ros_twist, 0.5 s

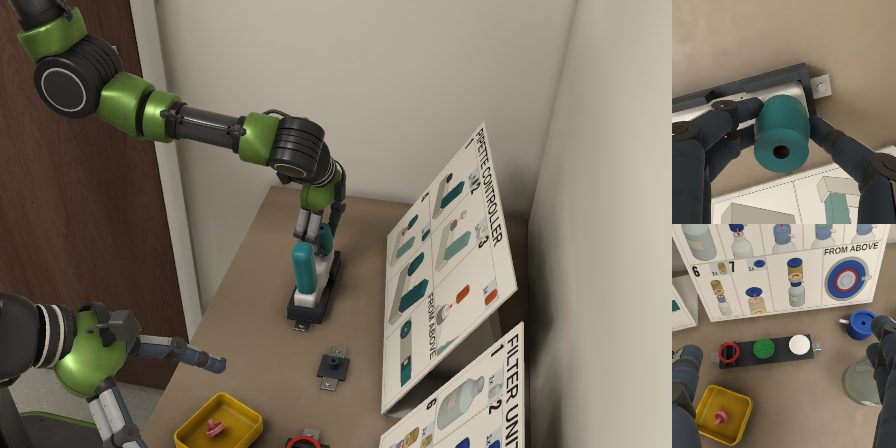R 557 -221 246, 76 0 -65, 0 -100 0, 126, tips 0 -75 146, 12 74 147, -12 74 147. L 558 305 71, -1 -1 -100, 32 95 -1, 31, tips 0 24 144, 12 -24 146, -12 -23 146. Base. Camera 809 -611 828, -19 77 -60, 97 25 1

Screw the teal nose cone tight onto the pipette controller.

right_twist: {linear: {x: 0.000, y: -0.001, z: 0.000}, angular: {x: 0.00, y: 0.00, z: 0.00}}
right_gripper: {position: 0.126}
right_thumb: {thumb_x: 0.000, thumb_y: 0.000, thumb_z: 0.000}
right_index: {index_x: 0.000, index_y: 0.000, index_z: 0.000}
right_middle: {middle_x: 0.000, middle_y: 0.000, middle_z: 0.000}
left_twist: {linear: {x: 0.003, y: 0.000, z: 0.000}, angular: {x: 0.01, y: 0.00, z: -0.64}}
left_gripper: {position: 0.015}
left_thumb: {thumb_x: 0.000, thumb_y: 0.000, thumb_z: 0.000}
left_index: {index_x: 0.000, index_y: 0.000, index_z: 0.000}
left_middle: {middle_x: 0.000, middle_y: 0.000, middle_z: 0.000}
cmd_vel: {linear: {x: 0.000, y: 0.000}, angular: {z: 0.000}}
